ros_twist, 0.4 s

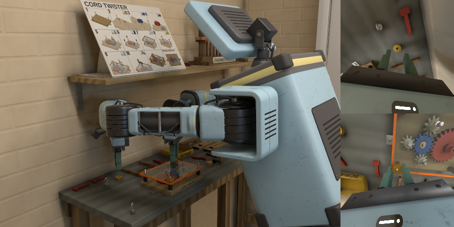R 486 -38 65, 0 0 -100, -33 94 0, 26. L 610 163 64, 0 0 -100, 79 -61 0, 36. Base. Camera -363 1039 540, 61 -76 -21, -78 -63 -1

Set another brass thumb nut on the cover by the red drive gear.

right_twist: {linear: {x: 0.001, y: -0.001, z: 0.000}, angular: {x: 0.00, y: 0.00, z: -1.26}}
right_gripper: {position: 0.018}
left_twist: {linear: {x: 0.000, y: 0.000, z: 0.000}, angular: {x: 0.00, y: 0.00, z: 0.00}}
left_gripper: {position: 0.036}
cmd_vel: {linear: {x: 0.000, y: 0.000}, angular: {z: 0.000}}
